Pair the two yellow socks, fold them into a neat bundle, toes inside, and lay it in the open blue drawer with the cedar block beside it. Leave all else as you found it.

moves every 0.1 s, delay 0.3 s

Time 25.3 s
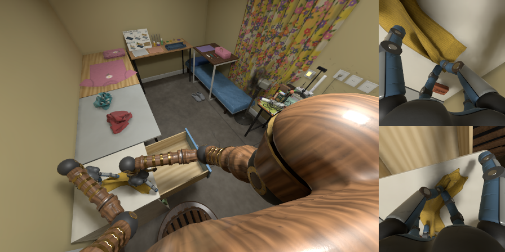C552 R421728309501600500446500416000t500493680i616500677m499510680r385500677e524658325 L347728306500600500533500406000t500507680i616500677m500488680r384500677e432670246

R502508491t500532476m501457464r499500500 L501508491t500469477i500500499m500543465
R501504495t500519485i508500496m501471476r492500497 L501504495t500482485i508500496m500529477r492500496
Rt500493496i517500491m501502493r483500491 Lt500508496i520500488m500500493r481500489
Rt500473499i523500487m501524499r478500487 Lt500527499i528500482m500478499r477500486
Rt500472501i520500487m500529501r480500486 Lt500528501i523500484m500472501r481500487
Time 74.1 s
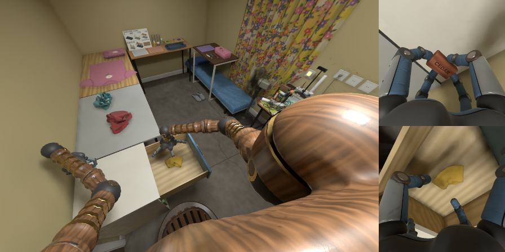C552 R458744376500600500544501410080t500450679i646500657m500550679r354500657e554634356 L320719326500600500555500417038t500531678i544500678m500473677r456499678e412651274

R511467536 L554501503500505499500
R513479546 L553501504500505499500
R516488550 L553501503499504499500i460499480
R516493550 L553501503499504499500
R516493550 L554501503500505498500
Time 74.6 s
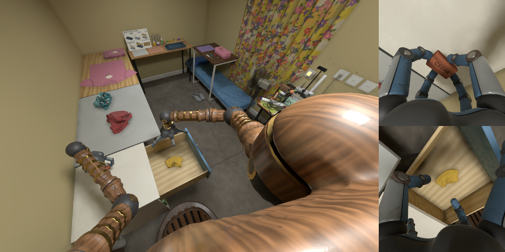C552 R462719390500600500544500410080t500450679i646500657m500550679r354500657e560623363 L351720329499600500547501412038t500531678i544500678m500473677r456499678e430662263

R515494547 L554501503500505498500
R513494542e487487509 L553500502500505499500
R510495531 L553501503500504499500
R506496520 L553501503500504498500
R502498509 L553501503500505498500
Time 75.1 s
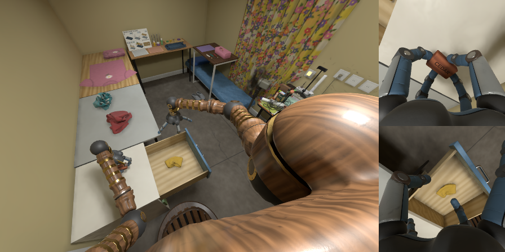C552 R471715417500600499544499410080t500450679i646500657m500550679r354500657e558616367 L381720331499600500539500408038t500530678i543499678m500473677r456499678e440669248

L554501503500505499500
L554500503500504499500
L553500503500504499500
L553501503500505499500e510500498
L553501503500505499500
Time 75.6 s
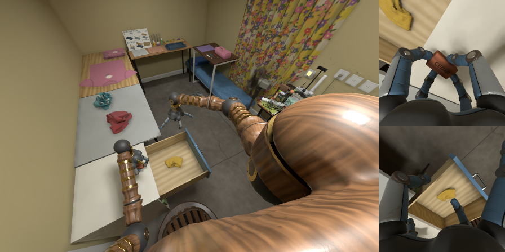C552 R473714426500600500544500410080t500450679i646500657m500550679r354500657e556613369 L411721333499600500531500405038t500530678i543499678m500473677r456499678e444672237

L553502503500505499500
L551505503500505499500
L550512504500504499500
L547520505500504499500
L538531506
